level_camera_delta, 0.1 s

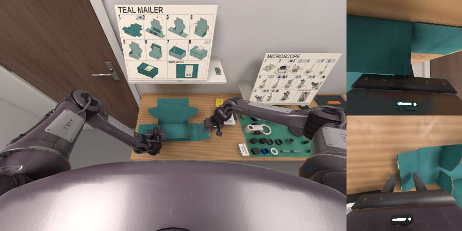R 232 729 311, -14 99 0, -99 -14 -1, 48. L -105 724 327, -2 59 81, -100 -1 -2, 2. Base. Head 0 60. Camera 772, 0 87 50, 100 0 0

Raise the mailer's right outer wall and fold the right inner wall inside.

R500520501500500503500 L502508500496502499498 B500500500 E500500
